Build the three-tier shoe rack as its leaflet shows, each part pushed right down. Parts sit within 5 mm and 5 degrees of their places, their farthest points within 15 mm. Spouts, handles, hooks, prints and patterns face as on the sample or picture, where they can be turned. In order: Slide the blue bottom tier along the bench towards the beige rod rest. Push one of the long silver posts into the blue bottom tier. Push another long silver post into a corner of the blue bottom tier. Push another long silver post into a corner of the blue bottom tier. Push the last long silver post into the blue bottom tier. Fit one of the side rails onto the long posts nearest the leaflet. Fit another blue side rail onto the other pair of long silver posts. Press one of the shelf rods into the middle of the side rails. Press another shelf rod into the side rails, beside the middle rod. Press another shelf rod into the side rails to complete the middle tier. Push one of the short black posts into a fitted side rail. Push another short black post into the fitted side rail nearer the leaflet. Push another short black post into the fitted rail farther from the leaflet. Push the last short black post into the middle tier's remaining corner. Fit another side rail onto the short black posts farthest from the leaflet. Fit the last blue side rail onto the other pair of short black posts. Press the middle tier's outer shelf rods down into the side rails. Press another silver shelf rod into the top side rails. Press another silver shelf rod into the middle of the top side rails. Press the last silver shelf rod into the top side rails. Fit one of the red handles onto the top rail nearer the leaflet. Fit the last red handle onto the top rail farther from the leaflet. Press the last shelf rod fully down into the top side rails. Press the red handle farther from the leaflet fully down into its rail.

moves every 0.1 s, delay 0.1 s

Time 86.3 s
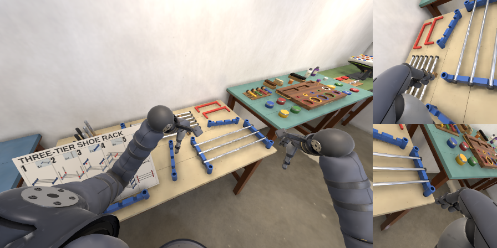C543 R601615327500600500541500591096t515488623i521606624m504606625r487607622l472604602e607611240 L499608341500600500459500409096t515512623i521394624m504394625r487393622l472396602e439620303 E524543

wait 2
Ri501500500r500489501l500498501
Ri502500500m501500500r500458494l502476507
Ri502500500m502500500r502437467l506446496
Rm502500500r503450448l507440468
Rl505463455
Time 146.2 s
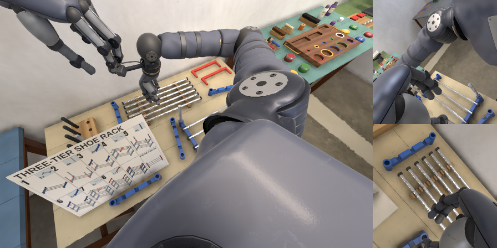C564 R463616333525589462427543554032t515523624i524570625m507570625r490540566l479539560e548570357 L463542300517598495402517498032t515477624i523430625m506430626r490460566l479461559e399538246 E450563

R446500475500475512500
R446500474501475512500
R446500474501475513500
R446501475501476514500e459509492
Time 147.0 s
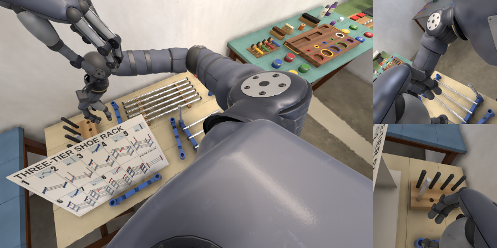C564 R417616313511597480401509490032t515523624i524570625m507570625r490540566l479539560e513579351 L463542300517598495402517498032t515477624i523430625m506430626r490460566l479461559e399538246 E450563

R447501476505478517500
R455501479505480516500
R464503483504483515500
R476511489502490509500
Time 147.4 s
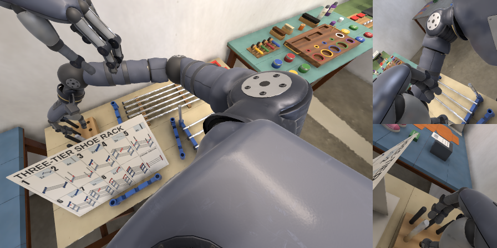C564 R396616303493599488409489459032t515523624i524570625m507570625r490540566l479539560e497582343 L463542300517598495402517498032t515477624i523430625m506430626r490460566l479461559e399538246 E450563

R485517494501497504500
R493513498
hold
hold
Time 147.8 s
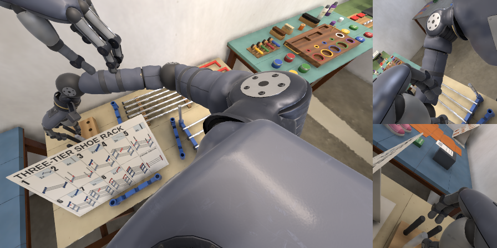C564 R389621301488599489413484454032t515523624i524570625m507570625r490540566l479539560e492585338 L463542300517598495402517498032t515477624i523430625m506430626r490460566l479461559e399538246 E450563

hold
hold
R500514501t500503500i500497500m500497500
R500526502t501505499i500498499m500498499r500500499
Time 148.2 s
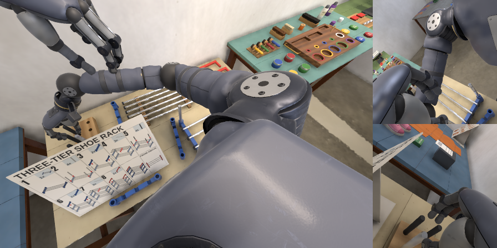C564 R389623301488599489413484454031t515524624i524570625m507569625r490540566l479539560e492586337 L463542300517598495402517498032t515477624i523430625m506430626r490460566l479461559e399538246 E450563

R500528501t500502500i500498500m500498500r500501500e502508496
R500524500t500503500i500499500m500499500
R500519500t500500501r500500501
R501515499t500503500m500498500r500499500
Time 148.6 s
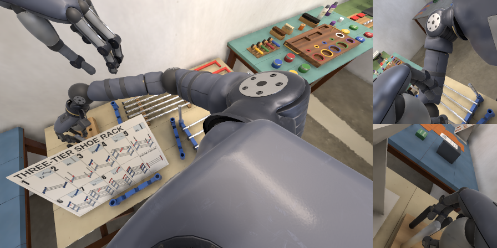C564 R389633301488599489413484454025t515527624i524568625m507567625r490541566l479539560e493589336 L463542300517598495402517498032t515477624i523430625m506430626r490460566l479461559e399538246 E450563

R501508500t500499500m499500500
R500503500m500501500
hold
hold
Rt500505500i500497500m500496500
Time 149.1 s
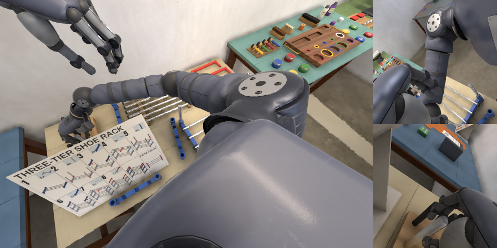C564 R389637301488599489413484454026t515527624i524567625m506568625r490540566l479539560e493591335 L463542300517598495402517498032t515477624i523430625m506430626r490460566l479461559e399538246 E450563

Ri500496500
Rt500505500i500496500m500495500
Rt500505500i500496500m500495500
Rt500504500i500496500m500495500
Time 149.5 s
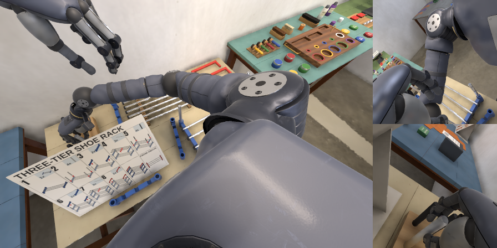C564 R389636301488599489413484454015t515532624i524563625m506562625r490540566l479539560e493591335 L463542300517598495402517498032t515477624i523430625m506430626r490460566l479461559e399538246 E450563

Rt500504500i500496500m500495500
Rt499500500i500495500m500495500
Rt500501500i500499500m500499500
Rt500507498i499499499m500499499r500501499l500500499
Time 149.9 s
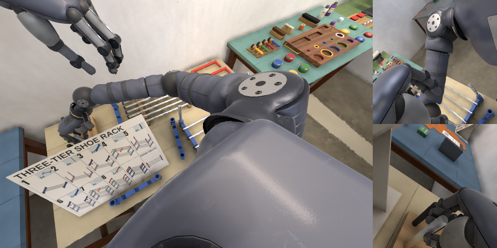C564 R389636301488599489413484454011t515533625i524559626m507558626r490540566l479539560e493591335 L463542300517598495402517498032t515477624i523430625m506430626r490460566l479461559e399538246 E450563

Rt501512496i499498499m500497498r500500498l501500498
Rt501514495i499496498m499495497r500500497l501500497
Rt501511496i499495498m499494497r500500497
Ri499494498r500500497l501500497
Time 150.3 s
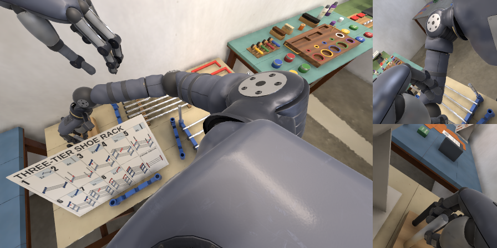C564 R390637301488599489413484454008t515536624i524560625m506559625r490540564l479539557e493591335 L463542300517598495402517498032t515477624i523430625m506430626r490460566l479461559e399538246 E450563

Ri499493498r500500497
Rr500500497l500501498
R500497500r500500497l500500498
R500487500
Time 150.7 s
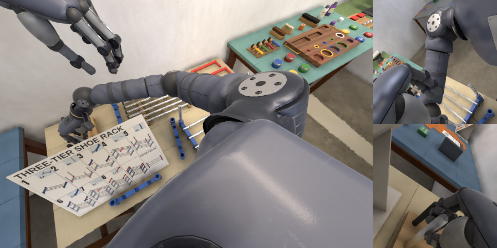C564 R390636301488599489413484454008t515536624i524560625m506558625r490540560l479540554e493591335 L463542300517598495402517498032t515477624i523430625m506430626r490460566l479461559e399538246 E450563

R500475500r500501498l500501498
R500468500
R500465500500500499500
R500459500r500501499l500501499
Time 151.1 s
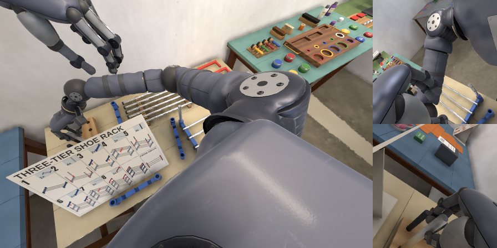C564 R389624301488599489413484454008t515536624i524560625m506558625r490541558l479541552e492586338 L463542300517598495402517498032t515477624i523430625m506430626r490460566l479461559e399538246 E450563

R500453500
R500450500
R500451500r499501499l500501499e494475508
R500461499e495478506
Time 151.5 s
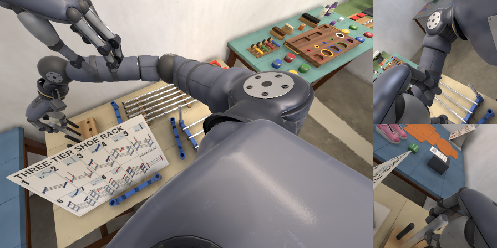C564 R389605301488599489413484454008t515536624i524560625m506558625r490541557l478541551e490579340 L463542300517598495402517498032t515477624i523430625m506430626r490460566l479461559e399538246 E450563

R500473500
R500486499
R500495500
hold
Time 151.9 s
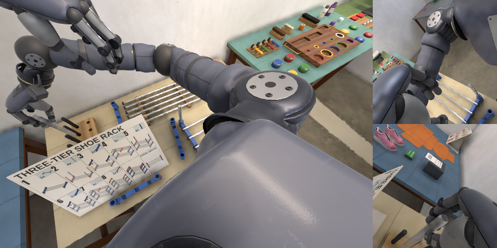C564 R389595301489599489413485454008t515536624i524560625m506558625r490542556l478542551e488572342 L463542300517598495402517498032t515477624i523430625m506430626r490460566l479461559e399539246 E450563

hold
B500500499
B500500492
B500500479
B500500464
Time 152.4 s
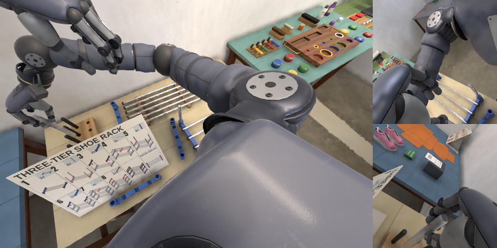C564 R389595301489599489413485454008t515536624i524560625m506558625r490542556l478542551e490572342 L463542300518598495402518498032t515477624i523430625m506430626r490460566l479461559e399539248 E450563

R502499502 B500500451
L503500502 B500500440
R502499501500501501500 B500500433
B500500429
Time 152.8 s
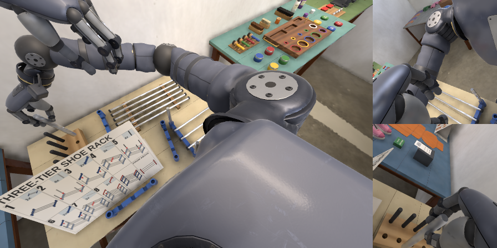C564 R390595302489599489413485454008t515536624i524560625m506558625r490542556l478542551e489572342 L463542300518598495402518498032t515477624i523430625m506430626r490460566l479461559e399539246 E450563

B500500428
R500500500t500510497m500496499r500501499 B500500429
B500500434
B500500443
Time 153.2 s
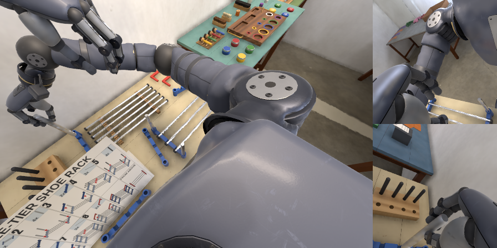C564 R390595302488599489412484455008t515536624i524560625m506558625r490542556l478542551e492572343 L464542300517598495402517498032t515477624i523430625m506430626r490460566l479461559e400538249 E450563

B500500454
R499500498 L499499498 B500500467
B500500482
R499500498
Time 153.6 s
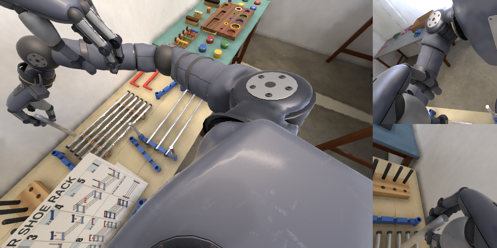C564 R389595302488599489412484455008t515536624i524559625m506558625r490543556l478542551e489572342 L463542300517598495402517498032t515477624i523430625m506430626r490460566l479461559e399538246 E450563

R499500497500499499500
R499499498 L499500499
R500499500500500500500
hold
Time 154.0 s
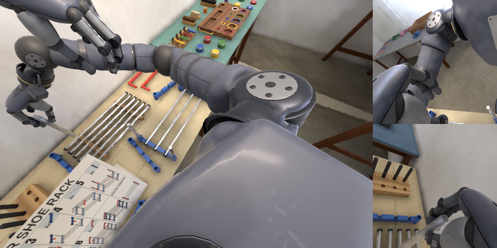C564 R389595301489599489413485454008t515536624i524559625m506558625r490543556l478542551e488572342 L463542300517598495402517498032t515477624i523430625m506430626r490460566l479461559e399538246 E450563

hold
hold
hold
R515502507500498500500
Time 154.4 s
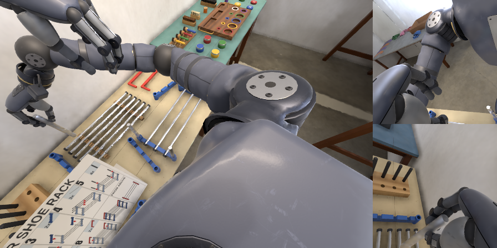C564 R389595301488599489412484454008t515536624i524559625m506558625r490543556l478542551e488572342 L463542300517598495402517498032t515477624i523430625m506430626r490460566l479461559e399538246 E450563

R531504515500497500500
R544506522500496500500
R550507525500494500500
R553507527500494500500
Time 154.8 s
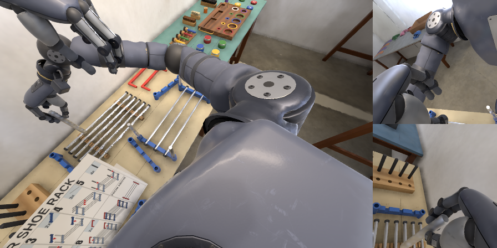C564 R404597308488599488415484450008t515536624i524559625m506558625r490543556l478542551e505576350 L463542300518598495402517498032t515477624i523430625m506430626r490460566l479461559e399538246 E450563

R553508526500494499500
R553508526500494499500
R554508526499494499500e554497510
R554508527499493500500
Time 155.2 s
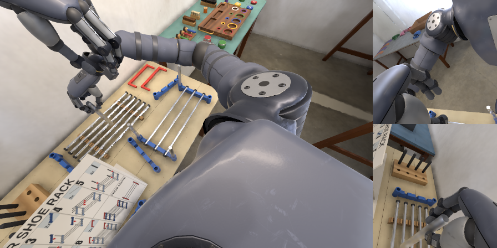C564 R427601319490599488420484443008t515536624i524559625m506558625r490543556l478542551e528577355 L463542300518598495402518498032t515477624i523430625m506430626r490460566l479461559e399538246 E450563

R554508527500493500500
R554508527500494499500
R553507527500494499500
R553507527500494499500
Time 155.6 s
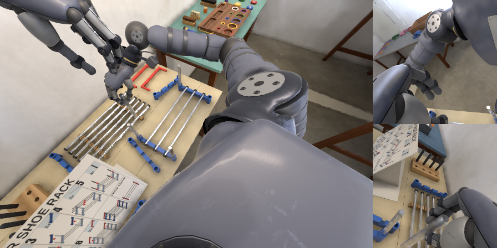C564 R451604331491599487425484435008t515536624i524559625m506558625r490543556l478542551e551574355 L463542300518598495402517498032t515477624i523430625m506430626r490460566l479461559e399539246 E450563

R554508527500494499500
R554508526500494500500
R553508526499494500500t502510498i498493498m500495498
R553508527499494499500
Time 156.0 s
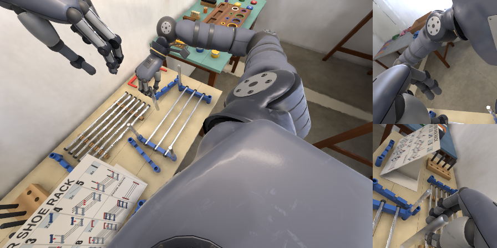C564 R474608342491599486431484429008t515536624i524559625m506558625r490543556l478542551e571565350 L463542300518598495402517498032t515477624i523430625m506430626r490460566l479461559e399539246 E450563

R553508527500494499500
R553508526500493499500
R553507526500493500500
R553507526500494500500
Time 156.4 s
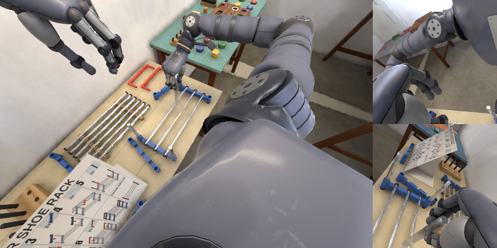C564 R495611352493599485437484424008t515535625i523559625m506557625r490543556l478542551e580556347 L463542300518598495402517498032t515477624i523430625m506430626r490460566l479461559e399539246 E450563

R553508526500494499500
R553509526501494499500t501511496m500497498
R552508526501494500500
R548508524500494500500
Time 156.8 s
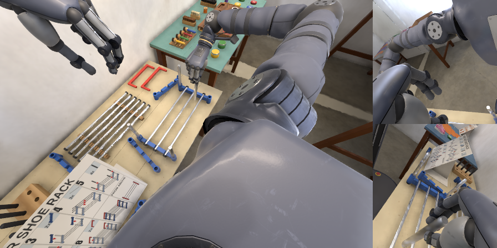C564 R518614363494599484444484419008t515535625i523559625m506557625r490543556l478542551e586546343 L463542300518598495402517498032t515477624i523430625m506430626r490460566l479461559e399539246 E450563

R542509521500494499500
R528514513
R514519507
R505513503t501509497i499494498
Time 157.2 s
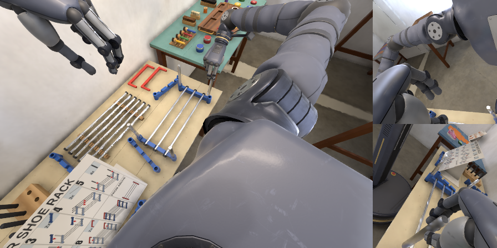C564 R536618372495599484450484415008t515535624i523559625m506557625r490543556l478542551e586545343 L463542300517598495402517498032t515477624i523430625m506430626r490460566l479461559e399539246 E450563

Rt500507498i499495498m501498499
R499500499
Rr500500501
Rt501508498i499496499
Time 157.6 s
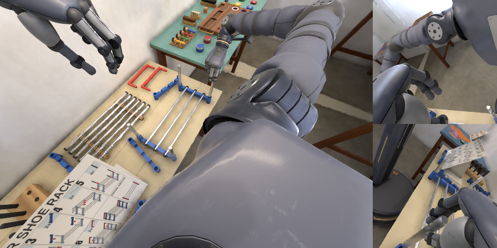C564 R538622373496599484450484415008t515535624i523559625m507558625r490543556l478542551e586547343 L463542300517598495402517498032t515477624i523430625m506430626r490460566l479461559e399539246 E450563

R500500500
R500502500501499499500
R498507500503499497500
R498508500504500497500
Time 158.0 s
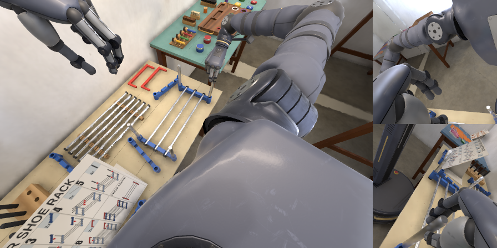C564 R537623373497599485451486414009t515535624i523559625m507558625r490543556l478542551e586548343 L463542300517598495402517498032t515477624i523430625m506430626r490460566l479461559e399539246 E450563

R499504500
R500502500501500499500i499495498r500501499
Rt501509497
R500502500
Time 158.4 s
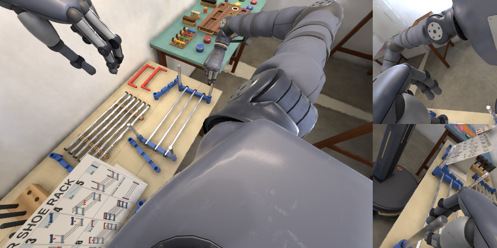C564 R537625373500599488450490414009t515535625i523559625m507558625r490543556l478542551e586548343 L463542300517598495402517498032t515477624i523430625m506430626r490460566l479461559e399539246 E450563

R500504500i499495498
R500505499i499494498m499496499
hold
Rt501510497
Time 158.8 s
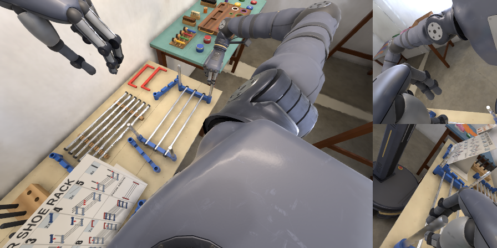C564 R537626373500599488450490414008t515535624i523559625m507558625r490543556l478542551e585549344 L463542300517598495402517498032t515477624i523430625m506430626r490460566l479461559e399539246 E450563

Rt502511497i499494498
hold
R500502500
R501504501498500501500
R501507501
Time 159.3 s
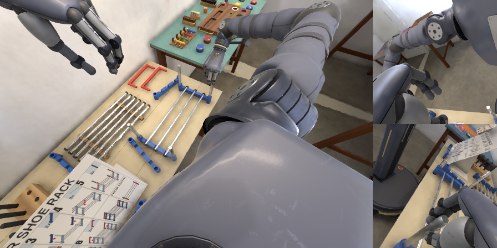C564 R537626373499599488450489414008t515536624i524559625m506558625r490543556l478542551e585549344 L463542300517598495402517498032t515477624i523430625m506430626r490460566l479461559e399539246 E450563

R501512501
R501515500
R500516500
R500515500
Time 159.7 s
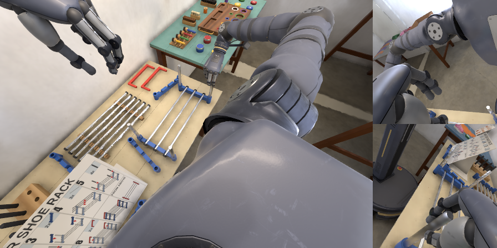C564 R537630373498599487451488414007t515537624i524560625m506558625r490543556l478542551e585551344 L463542300517598495402517498032t515477624i523430625m506430626r490460566l479461559e399539246 E450563

R500515499
R501515499t501509497i498492497
R501515500
R500516500
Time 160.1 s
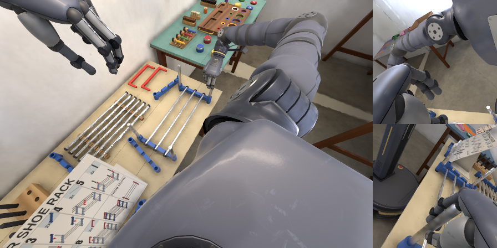C564 R537635373499599487450488414007t514537624i524561625m506556625r490543556l478542551e583555345 L463542300517598495402517498032t515477624i523430625m506430626r490460566l479461559e399539246 E450563

R500518500
R501519499
R501523499t502510497i499494499m500497498
R501526499499499499500e493512502
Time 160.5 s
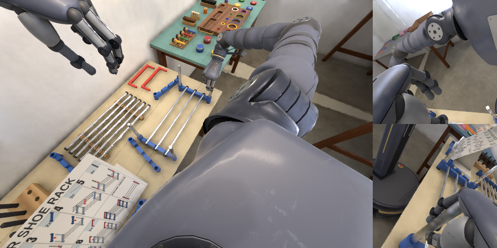C563 R537640374498599487450488414007t514537624i524560625m506556624r490543556l478542551e582558346 L463542300517598495402517498032t515477624i523430625m506430626r490460566l479461559e399539247 E450563

R501527499
R502526499
R502526498
hold
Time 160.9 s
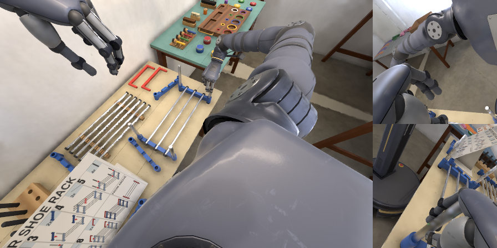C563 R537642375498599487451488414007t514536624i524560625m506555623r490543556l478542551e581560348 L463543301518598496402517499032t515477624i523430625m506430626r490460566l479461559e399539248 E450563

hold
hold
R502517500t501505499i499497499m500499500
R501508501498499500500t500499500i500499500m500499500
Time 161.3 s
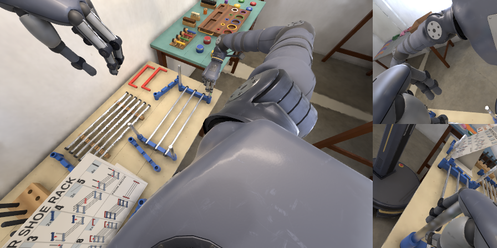C563 R537641375499599487451488414007t514536624i524560625m506555623r490543556l478542551e581560348 L463543300518598496402517498032t515477624i523430625m506430626r490460566l479461559e399539248 E450563

R501504502497500501500t500499500i500501500m500501500
R500499501498500501500t500498500i500503500m500503500 L499500502
R500486499t500497500i500504500m500504500 L488502492501497499500
R500472499t501492500i500508500m500510500r500499502l500499501 L474506483501493498500
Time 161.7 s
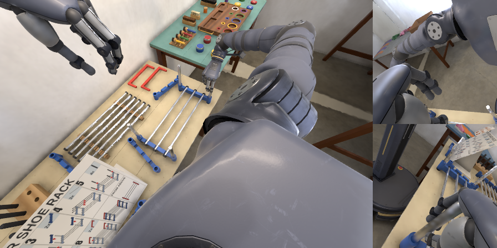C564 R537640373498599484451485414012t513534624i524563626m506558624r490543556l478542551e581559346 L462542300518598495402517498032t515477624i523430625m506430626r490460566l479461559e399539246 E450563

R499459499t501488500i500509500m500513501r500496504l501497503 L461509474502490497500
R499454499r500499505l500498504 L454510469503489496500e470520449
R500457499r500499503l501499506 L451511467502488496500e473519443
R500462499r500501504 L451512467502488497500e479520443
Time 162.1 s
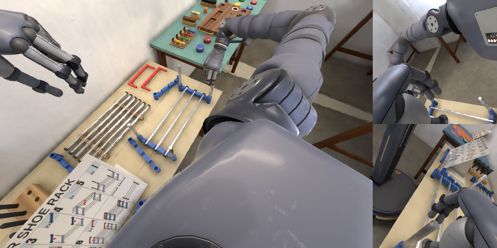C564 R537623373498599484451485414034t514523624i524572626m506571625r490541560l478540554e585551344 L446547289523597502404523484032t515477624i523430625m506430626r490460566l479461559e388546230 E450563

R497462497499500496500t501499500m500501500l501500504 L451513468502488497500e484519441
R491462492499500491500r500500503l500500502 L450512468502488496500
R479473477500499487500 L449512467502487496500
R468488462501499486500r500500502l500500501 L450512467502487497500
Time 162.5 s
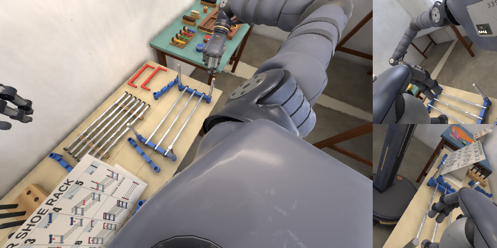C564 R533605368509598484450491414036t515521624i524572626m506572625r490541564l478540559e587544342 L421552274528595511411530464032t515477624i523430625m506430626r490460566l479461559e379556198 E450563

R462498454502500488500r500499501 L450512467502488497500e503509447
R461500452504500490500r500499501 L450512468502488496500e506506450
R461501451505500492500r500499501 L451512469502488496500e508504455
R461501451505501494500 L451512468502488497500
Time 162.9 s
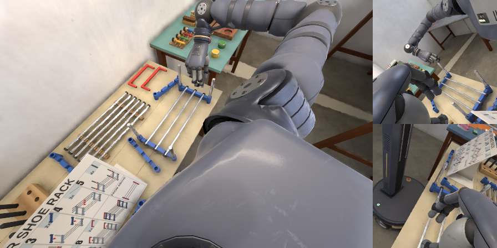C564 R519605351524596489451502413036t515521624i524572626m506572625r490540566l478540560e585547344 L402556262530594519420535451032t515477624i523430625m506430626r490460566l479461559e381559181 E450563

R462500452505502496500 L452512469502488497500
R462500452506503499500 L455512471502488497500
R463500452506503501500e473525511 L464509476502490498500
R463500452506504502500e467527511 L473506482501493498500
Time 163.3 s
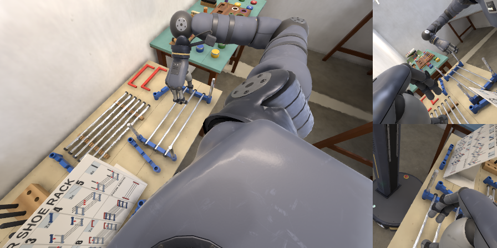C564 R502605330529596497449513415036t515521624i524572626m506572625r490540566l478540560e577559349 L382561249530591528432541439032t515477624i523430625m506430626r490460566l479461559e385560165 E450563

R463500452505505504500e463528510 L486503491
R463500452504505506500e460528508 L496502497500499500500
R464500452503505508500
R465500452502506509500
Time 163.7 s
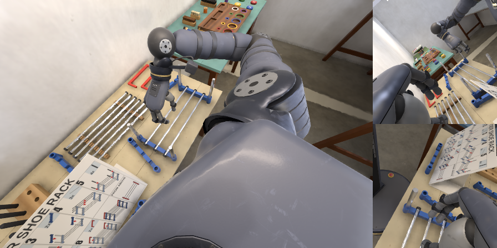C564 R485605309523597503443516420036t515521624i524572626m506572625r490540566l478540560e561571353 L376563245530590530436543437032t515477624i523430625m506430626r490460566l479461559e387560161 E450563

R464502453500507512500 L500500500
R464506456499508513500
R465518464498507511500
R467533474497505509500
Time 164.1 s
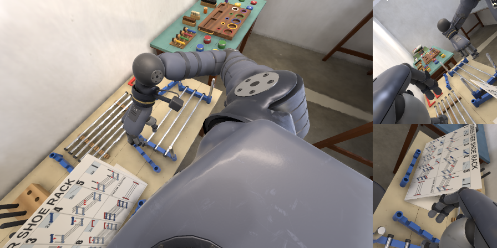C564 R466608288505600502432505427036t515521624i524572626m506572625r490540566l478540560e538586351 L376563246530591530435543437032t515477624i523430625m506430626r490460566l479461559e387560161 E450563

R473546488
R479555501499501502500
R482559509
R484559512
